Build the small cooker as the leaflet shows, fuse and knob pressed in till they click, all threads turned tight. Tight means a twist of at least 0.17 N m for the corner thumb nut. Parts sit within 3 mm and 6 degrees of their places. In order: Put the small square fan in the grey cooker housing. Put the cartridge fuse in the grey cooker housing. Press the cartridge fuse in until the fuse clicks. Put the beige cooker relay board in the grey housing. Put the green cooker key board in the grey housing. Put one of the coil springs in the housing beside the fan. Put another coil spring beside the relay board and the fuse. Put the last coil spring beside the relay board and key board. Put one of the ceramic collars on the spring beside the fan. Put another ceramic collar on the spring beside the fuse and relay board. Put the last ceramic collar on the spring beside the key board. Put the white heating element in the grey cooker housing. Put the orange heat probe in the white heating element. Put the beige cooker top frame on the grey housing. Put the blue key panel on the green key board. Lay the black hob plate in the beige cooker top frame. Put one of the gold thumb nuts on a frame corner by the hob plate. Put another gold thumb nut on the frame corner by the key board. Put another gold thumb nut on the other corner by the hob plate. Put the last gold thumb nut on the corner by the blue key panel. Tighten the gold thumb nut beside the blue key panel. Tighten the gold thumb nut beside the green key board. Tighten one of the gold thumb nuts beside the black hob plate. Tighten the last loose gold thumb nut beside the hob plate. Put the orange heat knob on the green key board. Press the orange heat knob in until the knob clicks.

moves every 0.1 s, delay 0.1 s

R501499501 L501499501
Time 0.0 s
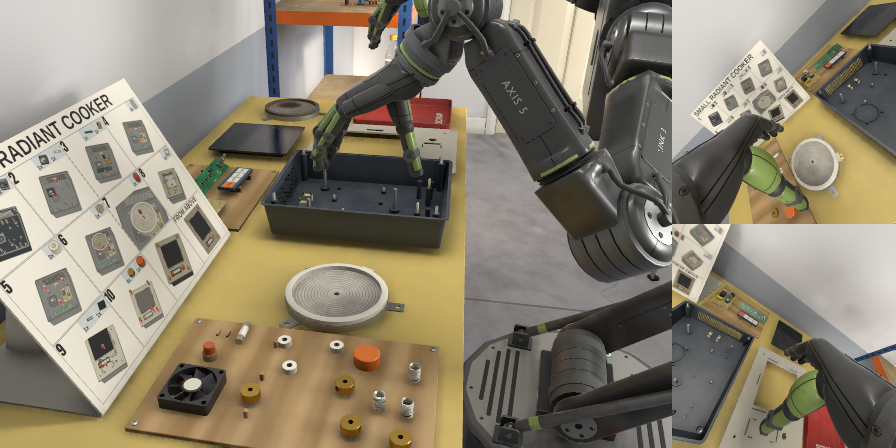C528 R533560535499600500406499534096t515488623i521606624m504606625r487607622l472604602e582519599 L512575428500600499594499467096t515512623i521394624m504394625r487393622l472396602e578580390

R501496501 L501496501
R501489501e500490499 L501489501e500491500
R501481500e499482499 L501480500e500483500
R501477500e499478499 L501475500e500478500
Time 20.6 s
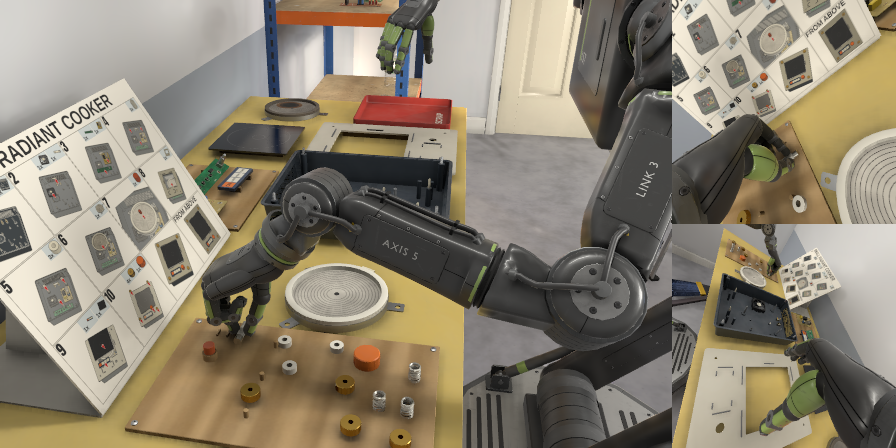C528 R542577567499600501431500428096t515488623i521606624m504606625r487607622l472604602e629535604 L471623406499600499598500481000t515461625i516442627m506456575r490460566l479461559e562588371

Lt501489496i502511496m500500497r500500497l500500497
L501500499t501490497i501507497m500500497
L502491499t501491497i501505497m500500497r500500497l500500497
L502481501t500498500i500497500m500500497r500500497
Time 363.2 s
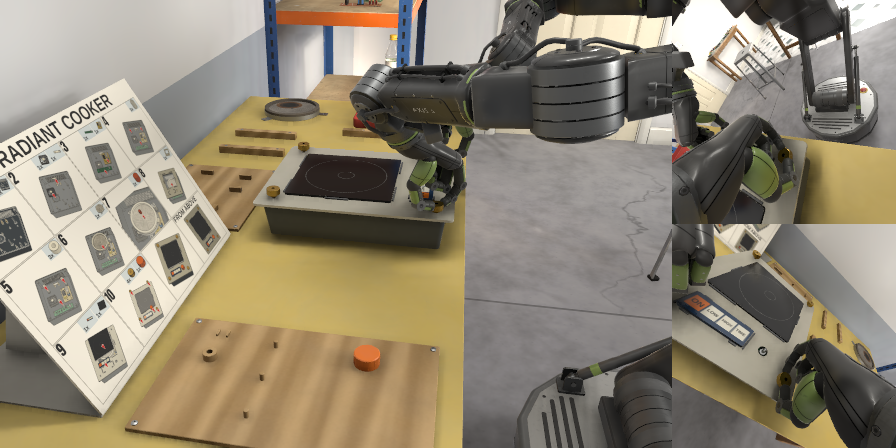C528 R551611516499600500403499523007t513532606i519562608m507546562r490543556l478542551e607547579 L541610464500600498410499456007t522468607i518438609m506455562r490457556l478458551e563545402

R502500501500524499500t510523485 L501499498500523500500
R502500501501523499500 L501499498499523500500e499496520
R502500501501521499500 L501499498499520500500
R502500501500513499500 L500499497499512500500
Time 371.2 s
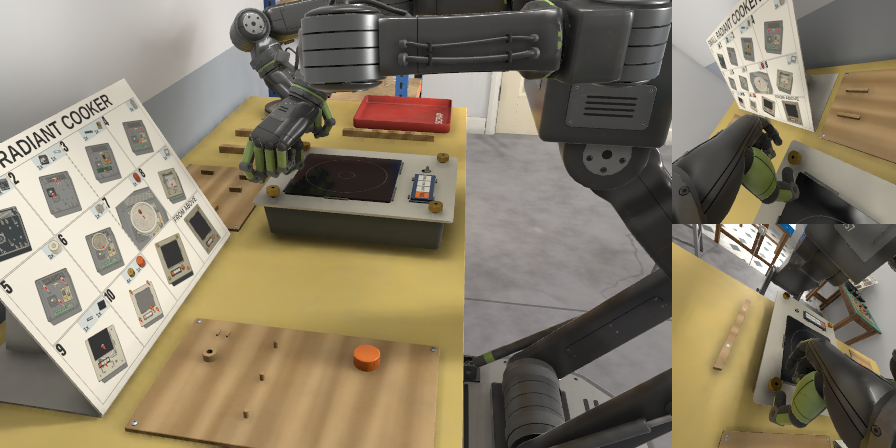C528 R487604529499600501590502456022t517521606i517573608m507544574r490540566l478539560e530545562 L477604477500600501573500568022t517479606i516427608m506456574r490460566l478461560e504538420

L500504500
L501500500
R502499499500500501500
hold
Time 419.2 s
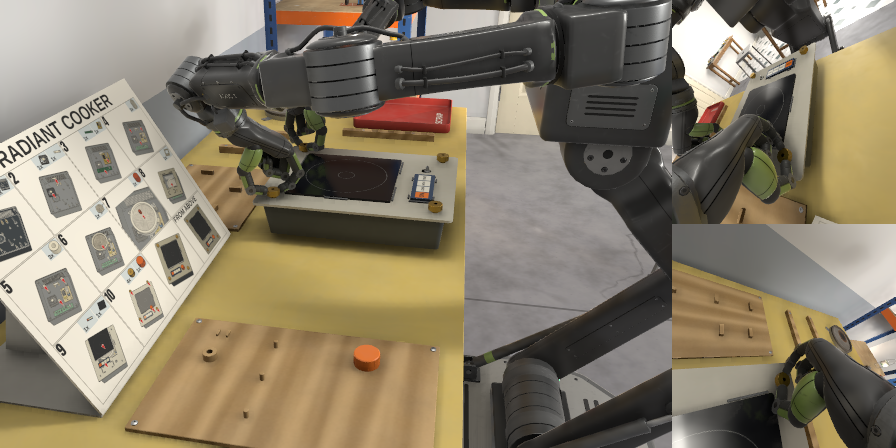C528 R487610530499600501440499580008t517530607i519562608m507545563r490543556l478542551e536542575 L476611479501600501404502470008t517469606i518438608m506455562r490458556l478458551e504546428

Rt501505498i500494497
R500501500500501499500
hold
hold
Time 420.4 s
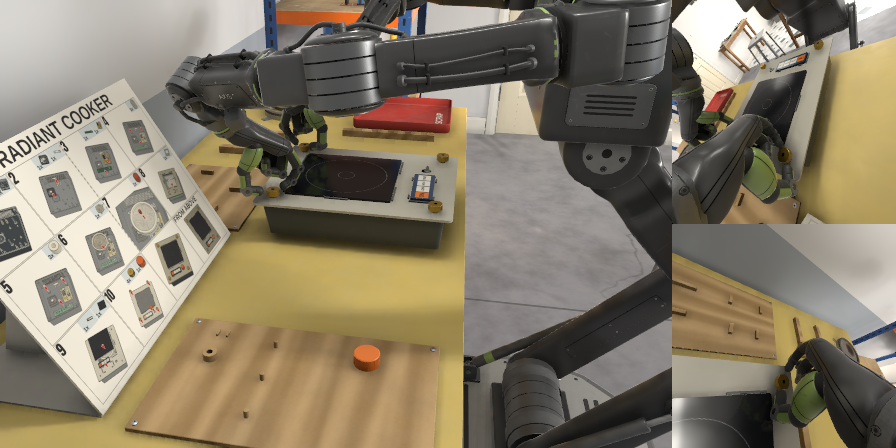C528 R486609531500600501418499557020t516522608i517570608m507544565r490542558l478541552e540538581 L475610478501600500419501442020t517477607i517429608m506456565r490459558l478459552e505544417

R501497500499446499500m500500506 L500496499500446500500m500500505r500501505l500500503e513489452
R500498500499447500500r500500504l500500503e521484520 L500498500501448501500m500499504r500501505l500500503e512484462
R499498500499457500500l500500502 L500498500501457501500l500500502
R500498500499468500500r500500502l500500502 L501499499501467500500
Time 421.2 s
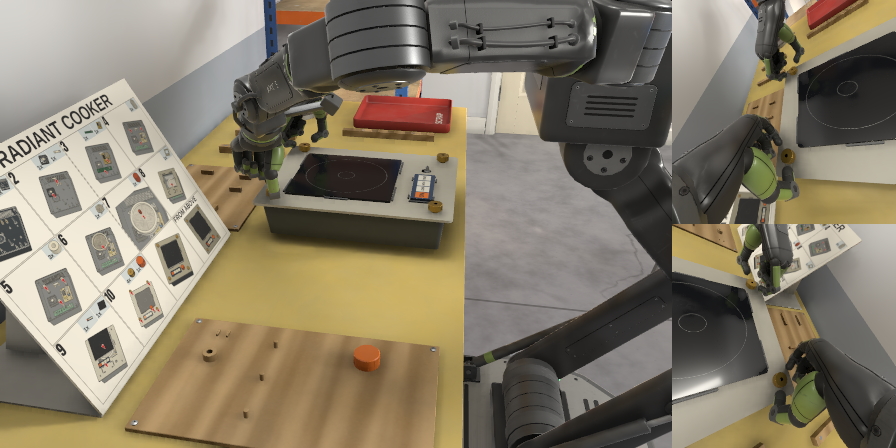C528 R486609530501600501420502441020t517522607i517571608m507544574r490541566l478540559e552527593 L475609478501600500528499404021t517478606i517428608m506456574r490460566l478460558e511528394

R501499500500479500500 L503499499500479500500l501501501e500485506
R501499499500478500500e501528502 L503499500500479500500e500503499
R501499498500478500500 L501500500500479500500
R501500499500474500500 L500500499499474500500
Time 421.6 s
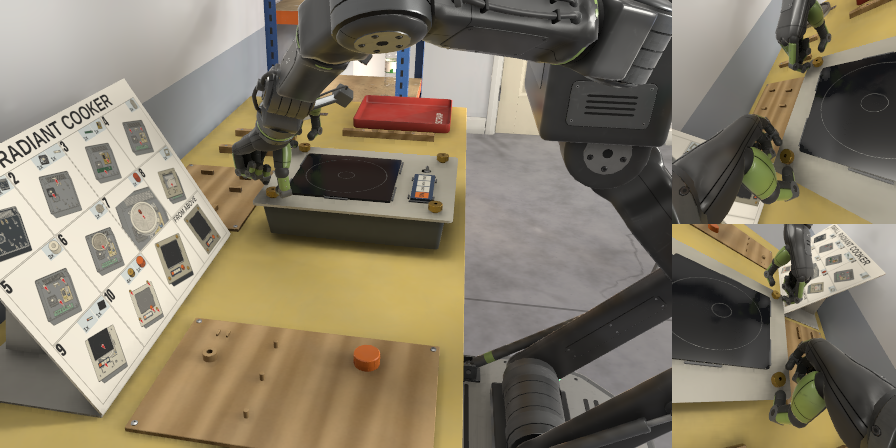C528 R485608530500600501442501418020t517522607i517571608m507544574r490540566l479539560e553535595 L476609478501600500557499418021t517478606i517428608m506456574r490460566l479461560e511521396

R501498499500466500500 L501499499499465500500
R501499498500458500500 L501499500500458500500
R501499498500452500500e474511470 L501499500500452501500
R501500498500448500500 L501499500500448501500
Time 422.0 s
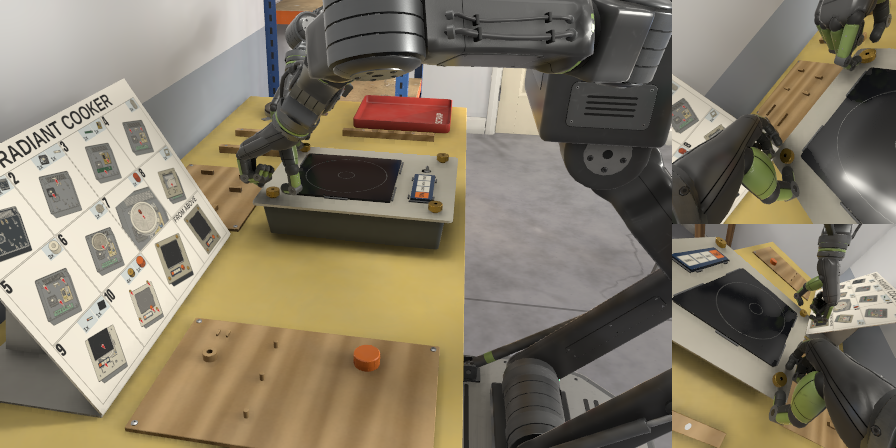C528 R485608530500600501487501401020t517522607i517571608m507544574r490540566l479539560e548543590 L475609477501600500589498454021t517478606i517428608m506456574r490460566l479461560e510528397

R501500498500445501500 L501501501499446501500e486511545
R503503498500445500500 L502503500499445500500
R503504499501444500500 L502504501499445500500e491514548
R503505500501447500500 L503505501499447500500
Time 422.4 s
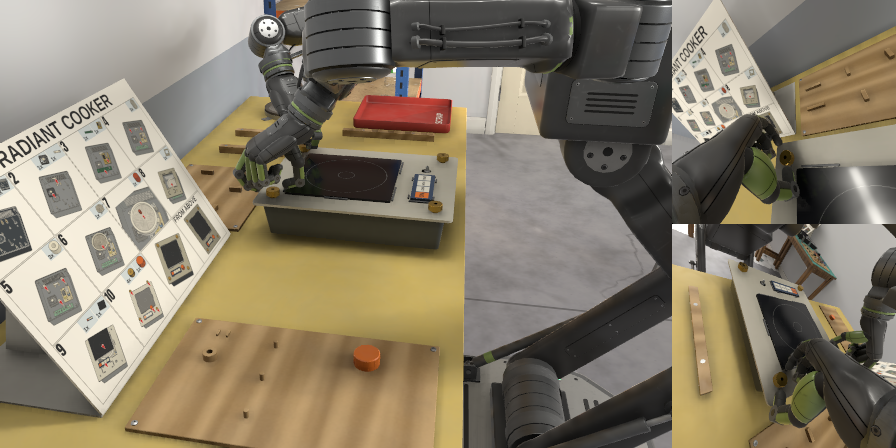C528 R485609529500600500562500421020t517522607i517571608m507544574r490540566l479539560e535546571 L475609478500600500595499531021t517478606i517428608m506456574r490460566l479461560e505533413

R502501500501465501500 L503502501499465500500
hold
L501499500500498500500
R501499500501500500500
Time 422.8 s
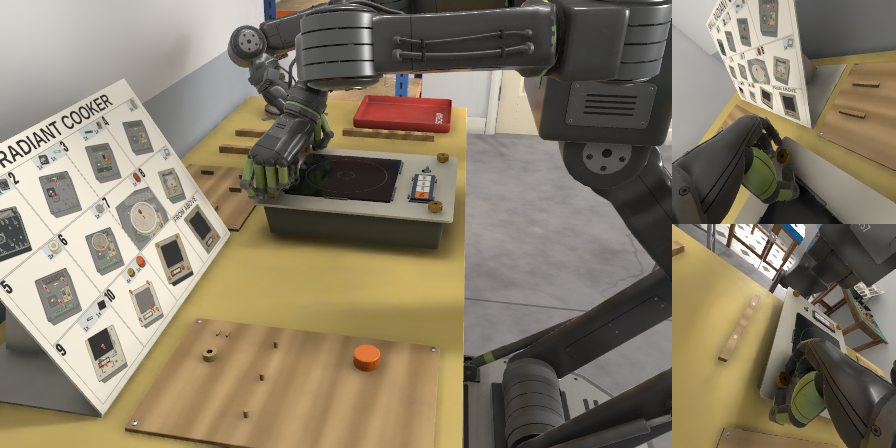C528 R486610529500600500592500461020t517522607i517571608m507544574r490540566l479539560e529547559 L476611478501600500568500573021t517478606i517428608m506456574r490460566l479461560e504538425

hold
hold
Rt500505500i500495500 Lt500496500i500505500
Lt500495500
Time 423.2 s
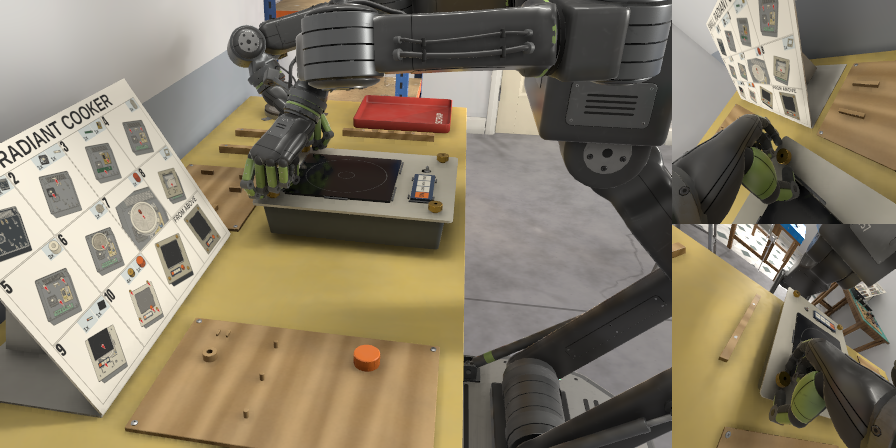C528 R486610529500600500592500462020t517522607i517571608m507544574r490540566l479539560e529547558 L476611478501600500568500573021t517478606i517428608m506456574r490460566l479461560e504538425

Ri500495500 Li501505500
Ri501495500 Li501505500
Rt501501500i501495500 Li500505500
Rt501502500i501495500 Lt500498500i500505500
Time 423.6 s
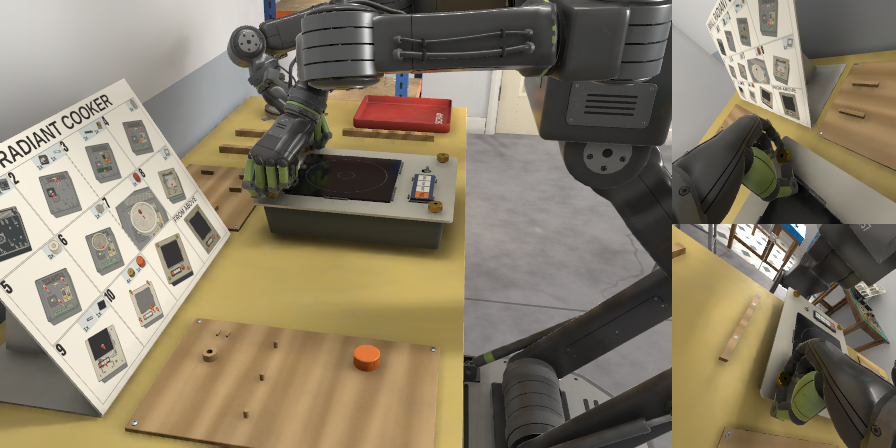C528 R486610529500600500592500461013t517527607i517566608m507544574r490540566l479539560e529547558 L476611478501600500568500573013t517473606i518434608m506456574r490460566l479461560e504538425

Rt501503500i500500499 Lt500497500i500503500
Rt500504500 Lt500496500i500500499
Lt500499500i500501499
Rt500499499i500498499 Li501504498m500500499l500500499
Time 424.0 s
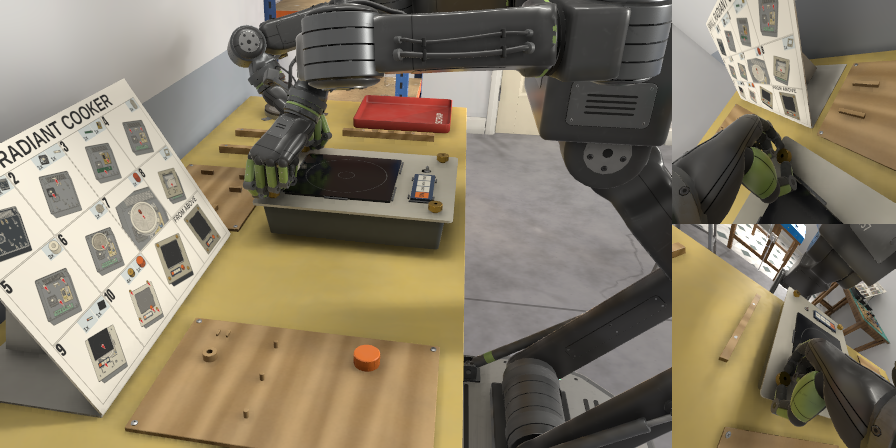C528 R486610529500600500592500461009t518530607i518565608m507544574r490540566l479539560e529547558 L476611478501600500568500573009t517471606i518436608m506456574r490460566l479461560e504538425

Rt500501499i501495499m500500499r500500498l500501499 Lt501499499m500500497r500500497l500500497
Rt500502498i501494498m500500497r500500497l500500497 Li501504499
Rl501500497 L502499500500501500500m500500497r500500497
R501499501500507500500t500503499m500500497r500500497l501500497 L501499500500507500500m500500497r500499498l500499498
R500499501500515500500m500500497r500500497l501500497e504498510 L501499500500515500500i500503499
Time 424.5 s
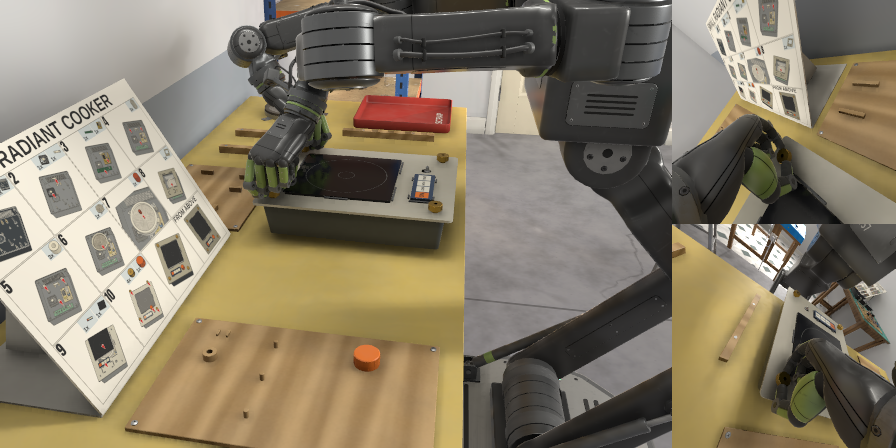C528 R486610529500600500592500461008t518530606i518563608m507544571r490540563l479539557e529547558 L476611478501600500568500573009t518470606i518437608m506456571r490460563l479461557e504538425

R500499501500525500500m500500497 L501499499500525500500r500499498e500491483
R500499501500533500500m500500497r500500497l500500498 L500499499500533500500
R500499501500538500500m500500497l500501498 L500499499500537500500
R500499501500539500500m500500497r500501498e519500536 L500499499501538500500e505490469
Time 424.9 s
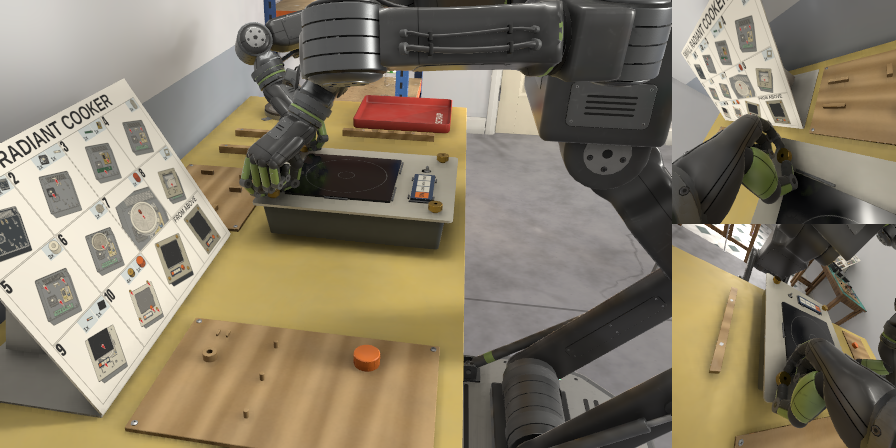C528 R486611529500600501574501433008t517531606i518564608m507544568r490540560l479539554e532547566 L476611478501600500589499546009t519470606i518437608m506456569r490459561l478460555e504535418

R500499501500539500500 L501499499501538500500t498499499i501504499m500500499l500500499
R500499501499539500500 L501499499500538500500t498498499m500500498r499499499
R500499502499538500500m500501499r499501499l500501499e523496531 L500499500500538500500t499497499i501505498r499499498l500499498e509494471
R501499502500538500500 L500499501501538499500i501505498m500500498
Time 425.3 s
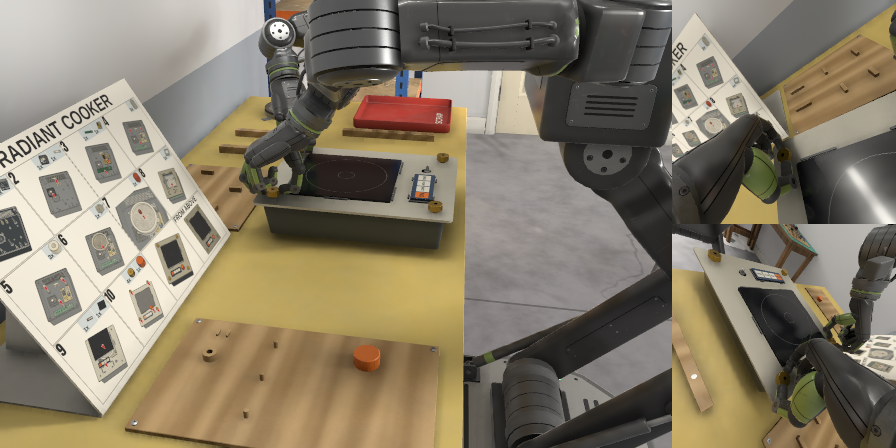C528 R485611529500600501526501403008t517531606i518563607m507544565r491541559l479540553e541546581 L475611477501600499600499491008t518470606i518438608m506456568r490459560l478460555e507532404

R501499501500538501500 L501499500501537499500m500500498r500499498e508492481
R501499501500538501500 L501499500501537500500l501500499
R502499501499534500500 L501499500501534500500e504485495
R502499501499530500500t501501500i500498500m500500501r500501500 L501499500501530500500e501479505
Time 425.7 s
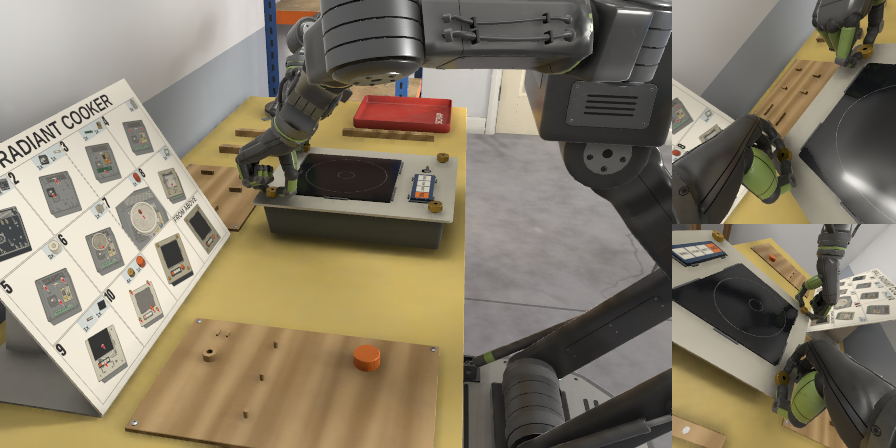C528 R485611530500600502470502404008t517531606i518562607m507545564r490541558l479541552e550542592 L475611477501600499580498439007t518469606i518438608m506456565r490458558l478459553e510528395

R502499501500527500500i500499500m500499502r500500501l500500501e503477503 L501499500501526500500e500486505
R502500500500523500500m500499503r500500502l500499502e498473498 L500499500500522501500e499484510
R502500500500520500500 L500499500500520501500e499500503
R502500500500519500500 L500499500500519501500
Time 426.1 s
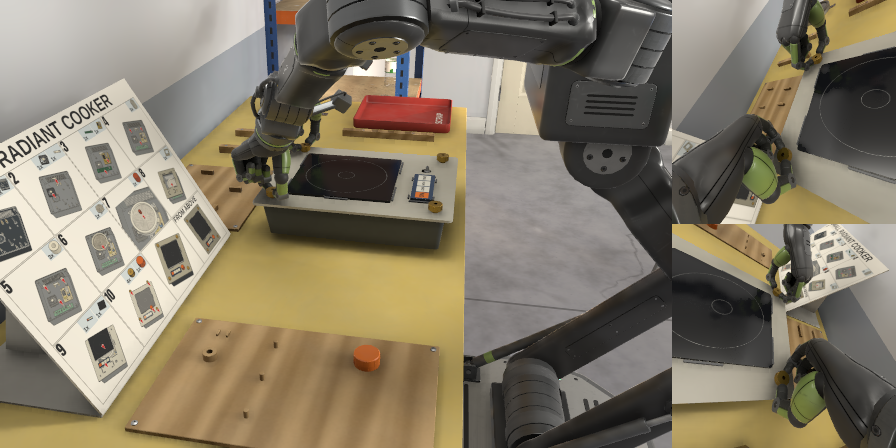C528 R485611530500600501435501424007t517531606i518563608m507544566r490542559l478541553e552533594 L475611478501600500550499413007t518469606i518437608m506456565r490458558l479459553e511521398

R501500500501519500500 L501499500500519500500e501538485
R501500500501522499500m500500501r500500501 L502499501500523500500e501543488
R502500500500526500500l501500501e498501498 L502499500501526500500e501540495
R502500500500529500500e499513501 L502499500501529500500
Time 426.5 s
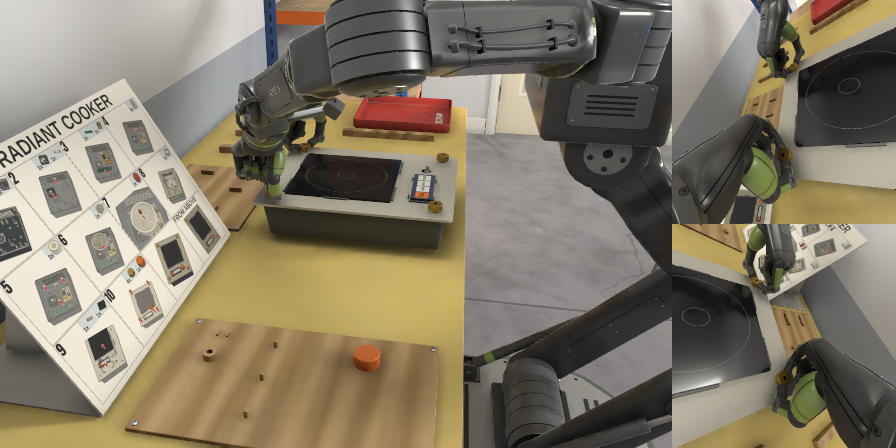C528 R486611530501600502416501446007t517531606i518563607m507544567r490541560l478540554e552528593 L475611478501600500522499402007t518469606i518438608m506456565r490458558l479459553e511533393

R502499500500533500500t501501499 L502499500500533500500
R501499501500537501500 L501499500500536500500
R501500500501538501500t501503499i500496499m500500499r500500499l500500499e485511486 L502500500500538501500
R501499499500538500500 L502499500500539501500
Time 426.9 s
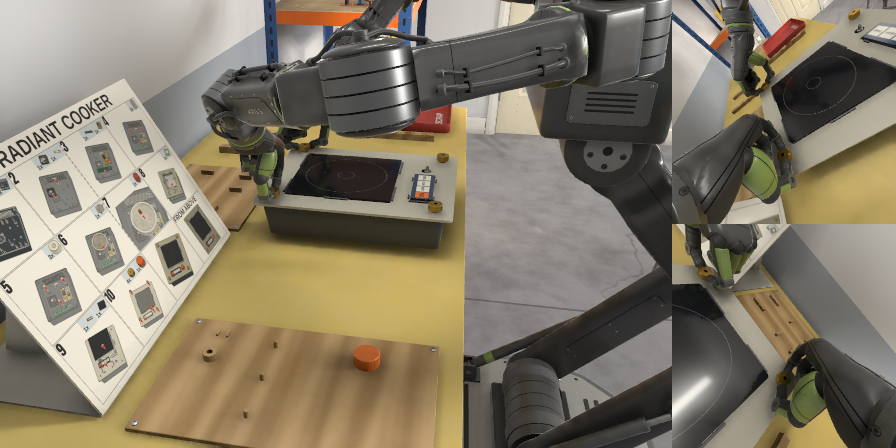C528 R486611531500600501400500490008t518531606i518563607m507544568r490541561l479540555e550534592 L475611478502600500475501403007t518469606i518437608m506456565r490458558l479459553e509543398

R501499499500538500500m500500498r500501498l500501498 L502499500500538500500
R501499499501539500500r500501498e478507474 L501499499500538500500e491503542
R501499499501539500500t501504498m500501498 L502499499500538501500
R501499498501538500500r500500499 L502499499500538501500
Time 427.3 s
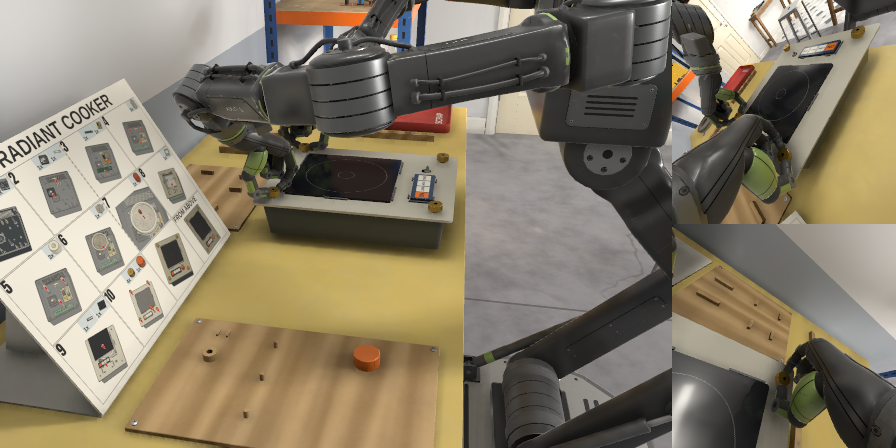C528 R486611531500600501411500545008t518530607i518562608m507544566r490542559l478541553e542537584 L475611478502600501427502432007t517469606i518438608m506456565r490458558l479459553e506547413

R501499498501538500500r500500499l500500499e482509471 L502499499500538500500e497496545
R500499499500534500500 L501499499499534500500
R500499500500520500500 L501498499499519501500
L501498499500506500500
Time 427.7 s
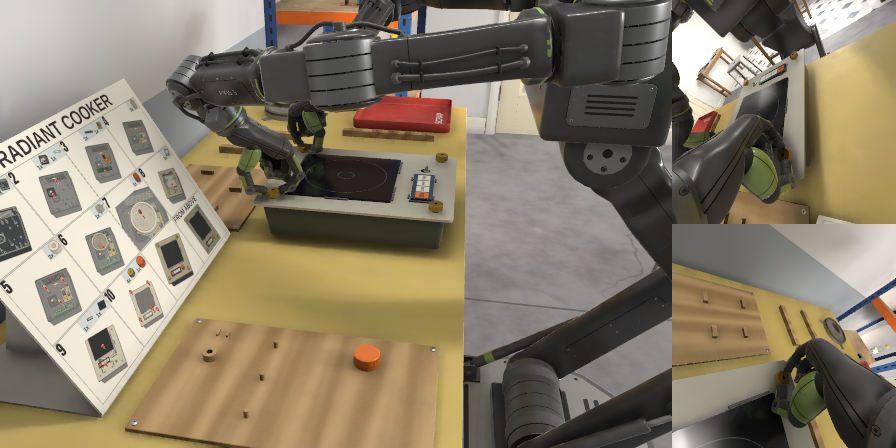C528 R487611530500600501447499585008t518531606i518562608m507545565r490542558l478541552e535541573 L476611478502600500402502479007t518469606i518438608m506456565r490458558l479459553e504546431

Rm500500499 L501499499500501500500
hold
R501499500
Rt500502499i500498499 Lt499499499i500504498
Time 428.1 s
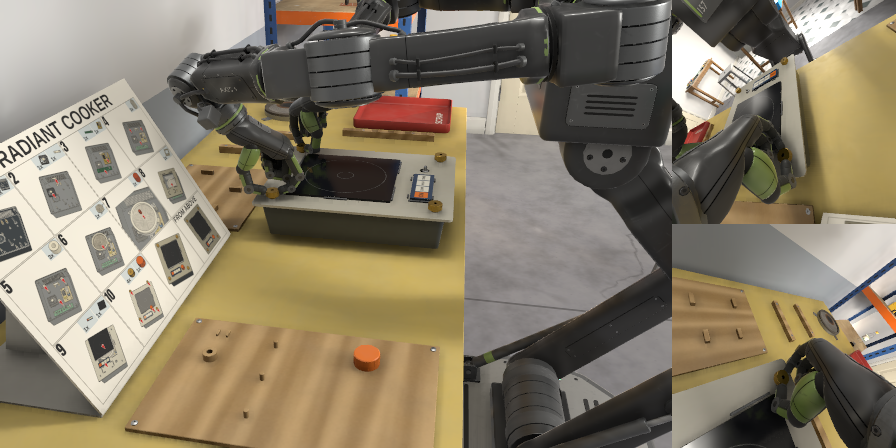C528 R487611530500600502452499588007t518531606i518562608m507545564r490542558l478541552e534542571 L476611478501600500401501485007t518469606i518438608m506456565r490458558l479459553e505546432

Rt500501500i500499500 Lt500499500i500501500
R501499500500497500500t500498500i500501500 L502498500500497500500t500502500i500498500
R501498500500490500500t500496500i500504500 L501497500500490500500t500504500i500496500
R500496500500480500500t499493500i499508500m500500502r500500501l500500501 L501496500500480500500t499507500i499493500m500500501r500500501l500500501
R499495500499464499500t499492501i499509500m500499505r500498503l501499504e514486525 L501495499500464500500t499508501i499492499m500501505r500501504l500501503e502497459
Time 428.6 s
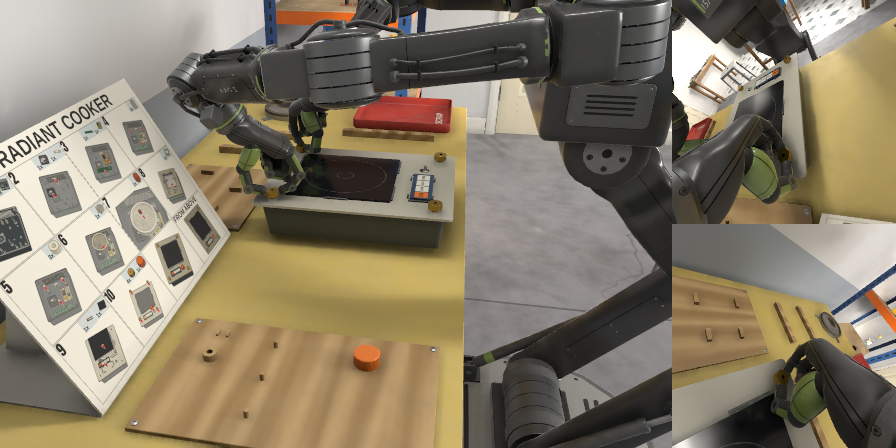C528 R487611530500600502446499584009t518529606i518563608m507545564r490542558l478541552e535541573 L475611478501600500402501478010t518471606i518436609m506456565r490458558l479459553e504546430

R498494500499451499500t499495500i499506500m500499507r500497504l500499503e522483534 L501495498500451500500t499505500m500500506l500501504e505495444
R498495500499446500500t499498500m500499507r500497504l500500503e528486535 L500495498500446500500t500502500i500498499m500500506r500500504l500500503e509494442
R498496500499446500500r500499503l500500503e528489533 L500496499501445500500m500500504r500500503l500500502e511492447
R498497500499447500500m500500503l500500502e525490527 L500497498501447500500m500500503l500500502e513488453
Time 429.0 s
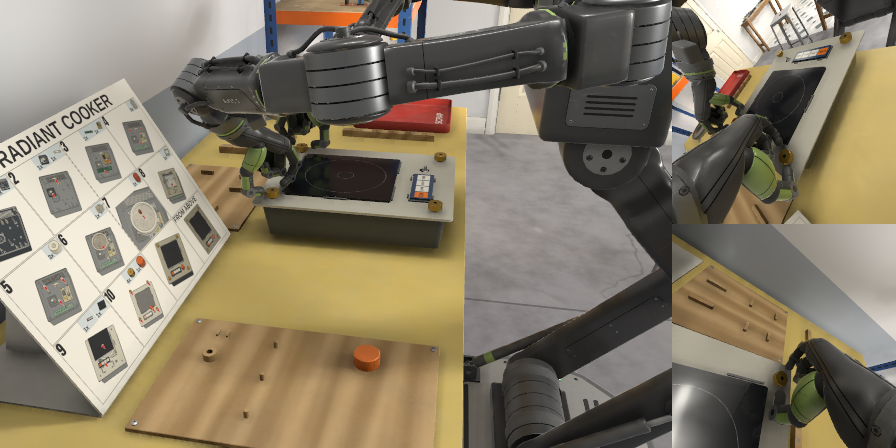C528 R485609530501600501406500535020t517522607i517571608m507544571r490539562l478540555e543535585 L475609478501600499435500424021t517478606i517428608m506456571r490459562l478460556e506544410

R498498499499450500500r500500502l500500502 L500498498500451500500r500500502
R499498499499460500500r500500502e509483507 L500498499500460501500r500500502
R499498500499470501500r500501503l501499502e502487500 L501499500501470501500r500501501l501500501e505479488
R499498500499475501500e499485497 L501499499501475500500r500501501
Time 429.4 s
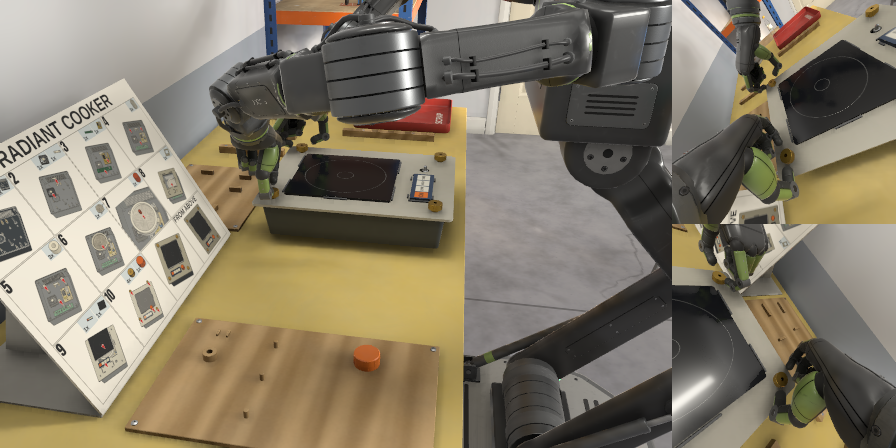C528 R485609530501600502406502466020t517522607i517571608m507544574r490539564l478540558e551530593 L475609477501600499500499400021t517478606i517429608m506456574r490458565l478460558e511537394

R500499501499476500500r500501501 L500499499500476500500l500501501
R499498500500477500500e499500499 L501498500500476500500l500501501
R499499499500478500500e502518504 L502498500500477500500
R501499499500477500500e503529506 L502499500500477500500e500486505
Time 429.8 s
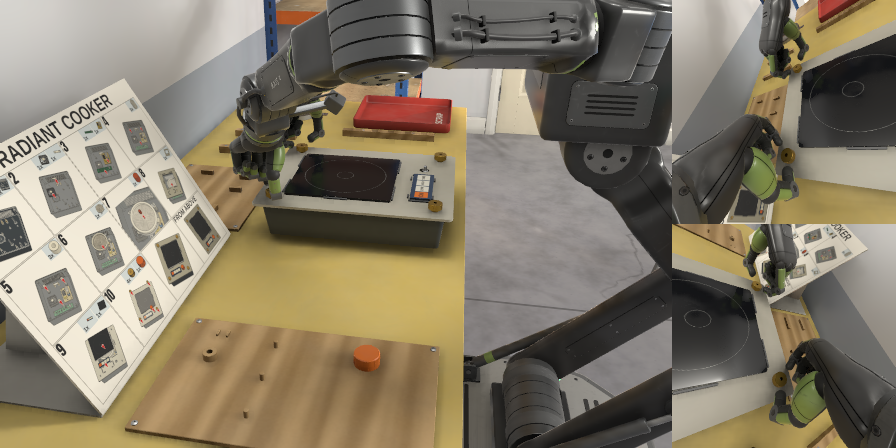C528 R484609530500600501424501435020t517522607i517572608m507544574r490540566l479539559e551526592 L475609477501600500536499407021t517478606i517429608m506456574r490460566l478461559e512526393

R501498499500477500500 L502499500500477499500
R501498499500477500500 L501499499500477499500
R501499498500472500500 L501500499499472500500
R501499498499463500500 L501499500499464501500
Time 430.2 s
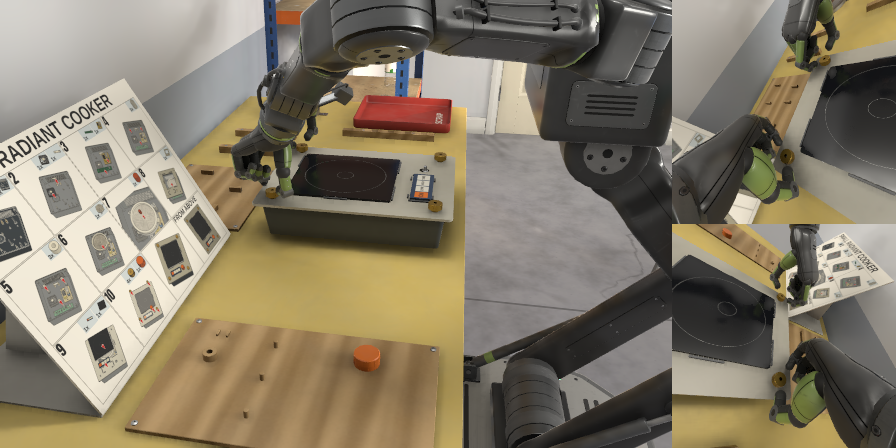C528 R484608530501600501450502413020t517522607i517571608m507544574r490540566l479539559e551536593 L475609477502600500564499423020t517478606i517429608m506456574r490460566l478461560e512523394

R501499499499457500500 L501499500500457501500e492512515
R501500499500451501500 L500499500500451501500
R502500498500446501500e468508458 L501499500500447501500e486509538
R502501498500445500500 L502501500499445500500
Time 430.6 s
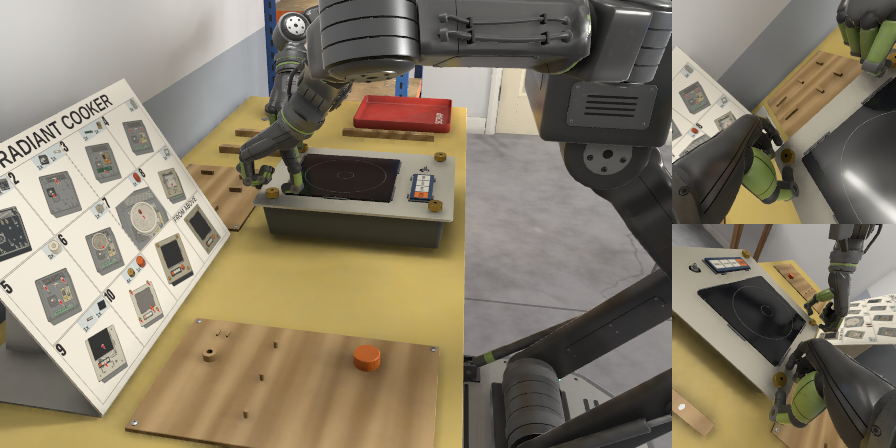C528 R484608530500600501509501400020t517522607i517572608m507544574r490540566l479539559e544545585 L475609477501600500597499475020t517478606i517429608m506456574r490460566l478461560e509529400

R502503499501445500500 L502503500499445500500e489512547
R503505499501445501500e473502443 L502505501499445500500
R503504499501450501500e479498448 L503504501499450500500
R501500500501469500500 L502501501499469500500
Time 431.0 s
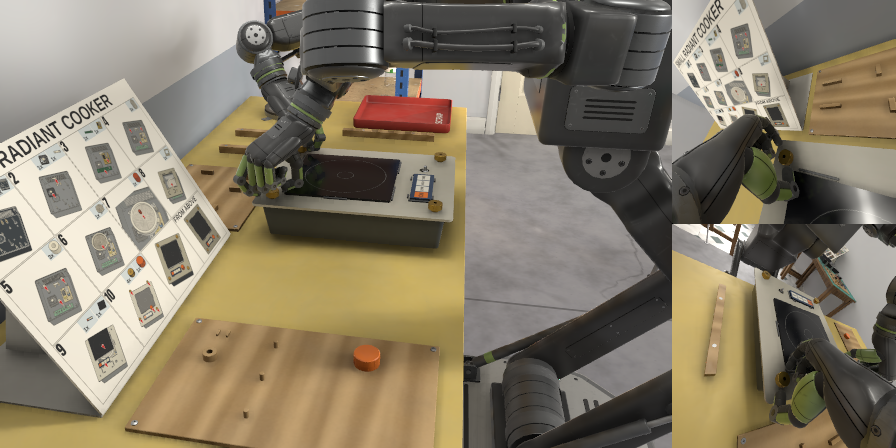C528 R485610529500600499579500438020t517522607i517572608m507544574r490540566l479539559e531547564 L475610477501600500585499553020t517478606i517429608m506456574r490460566l478461560e504534419

R502501501502489500500 L503502499
hold
hold
hold
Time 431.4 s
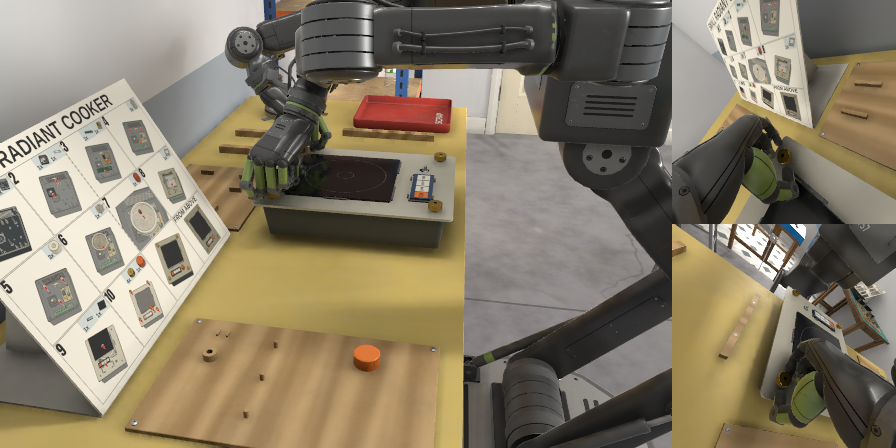C528 R485611529500600500592500462020t517522607i517572608m507544574r490540566l479539559e528546556 L476611477501600499568500574020t517478606i517429608m506456574r490460566l478461560e504536425

hold
L500499500
L500499500
hold
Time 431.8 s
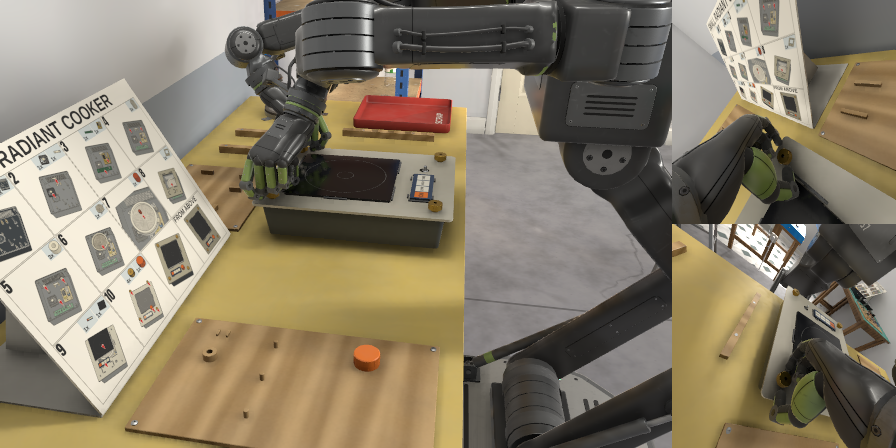C528 R485611529500600501592500462020t517522607i517572608m507544574r490540566l479539559e528546556 L476611477501600499568500573020t517478606i517429608m506456574r490460566l478461560e504536425

hold
Rt501505500i501495500 Lt500495500i500505500
hold
Ri501495500 Li500505500
Rt500502500i500495500 Li501505500
Ri500495500 Lt500499500i500505500
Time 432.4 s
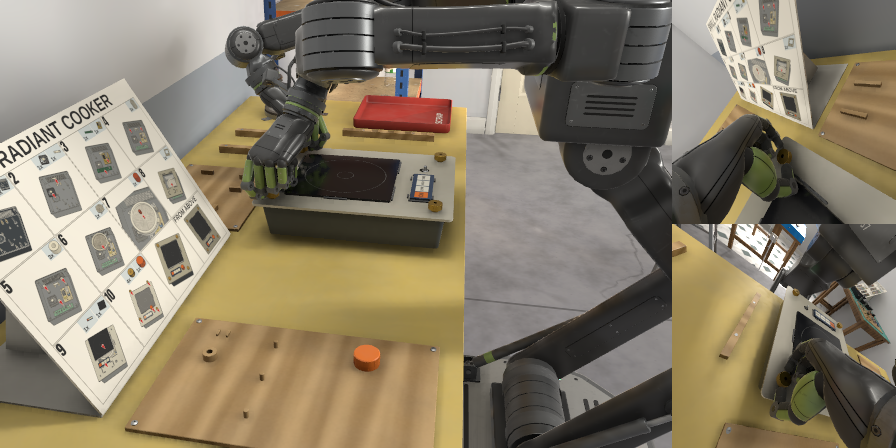C528 R485611529500600501592500462013t518527607i518567608m507544574r490540566l479539559e528546556 L476611477501600499568500573014t517474607i517433608m506456574r490460566l478461560e504536425

Rt500502500i500495500 Lt501498500i501505500
Rt500503500i500501500 Lt501497500i501505500
Rt500504500 Lt500496500i500501500
Rt500504500 Lt500500499i500501499
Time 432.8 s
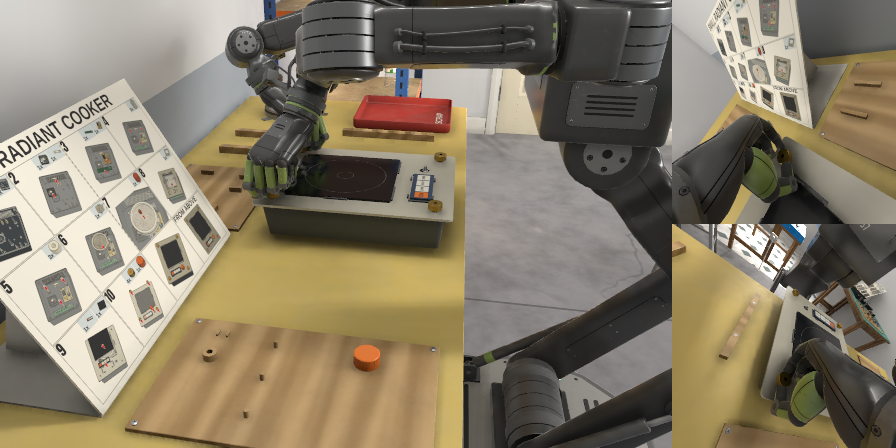C528 R485611529500600501592500462009t517529607i518564608m507544574r490540566l479539559e528546556 L476611477501600499568500573009t518471607i518438608m506456574r490460566l478461560e504536425

Rt500500499i500497499 Lt500498498i500503498m500500499r500500499l501500499
Rt500501498i501494498m500500498r500501498l500500498 Lt500497498i500504498m500500497r500500497l501500497
Ri501495498m500500497r500500497
R501499500500502500500t501502499m500500497l501500497 L501499500500501500500i501504498m500500497r500500497
R501498500500508500500t500503499m500500497r500500497 L500499499500508500500i501505498m500500497r500500497l500500498
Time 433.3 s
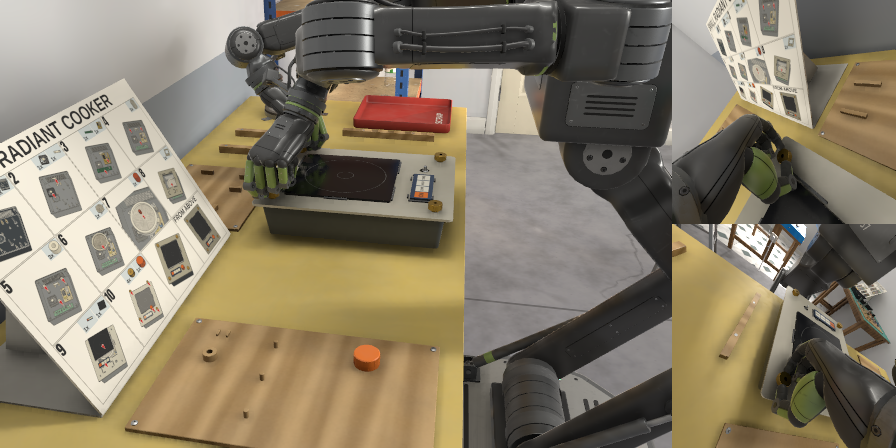C528 R485611529500600501592500462008t517530606i518563608m507544572r490541564l479539558e528546556 L476611477501600499568500573008t518470606i518438608m506456571r490460563l479461557e504536425

R500498500500516500500i500496499m500500497r500500497l501500498 L500499499501517500500m500500497l500500498
R500498500500527500500t500503499m500500497r500500497l500500498 L500499499501527501500m500500497r500500497l500499498
R500498500500535500500m500500497r500500497l500500498 L500500500500534501500m500500497l501499498
R500498500500538500500m500500497l500500498e516500536 L500500500500537500500
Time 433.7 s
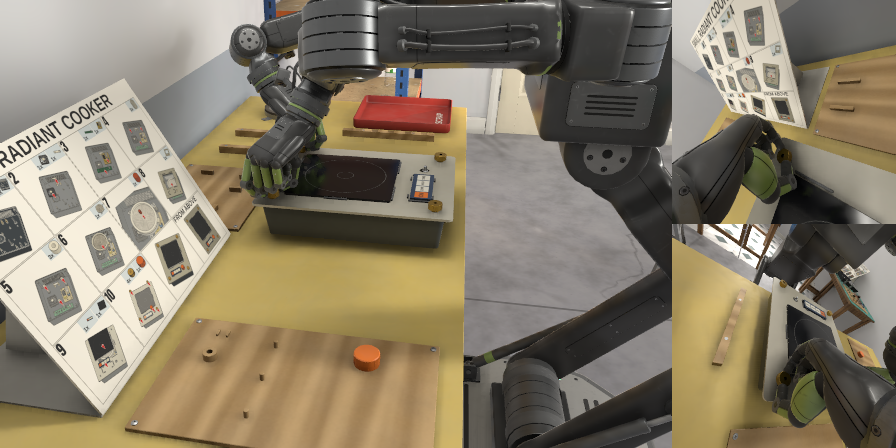C528 R485611529500600501581501441007t517531606i518563608m507544568r490540561l479539555e530547562 L476611477501600500583499555008t518470606i518438608m506456568r490460560l479461555e504535420

R500498500499538500500i501496498r500501498l500501498 L500500500500538499500m500499498r500499498l500499498
R500498501499538500500m500501498 L500499499500539500500e507490470
R500499501500538500500i501497499l500501499 L500500499501539500500
R500499501500538500500t501502499i500497499r499501500 L500500500501538500500m500500499r499499499
